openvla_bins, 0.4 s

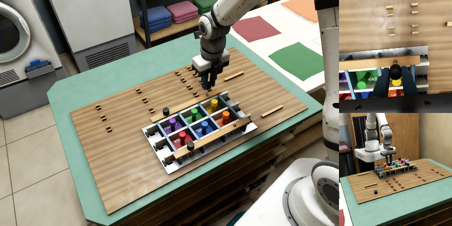R 133 -99 851, 5 63 77, 88 -39 27, 21. Base. Camera 719, -5 -64 -77

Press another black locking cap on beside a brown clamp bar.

128 135 138 128 128 128 24 128 128 128
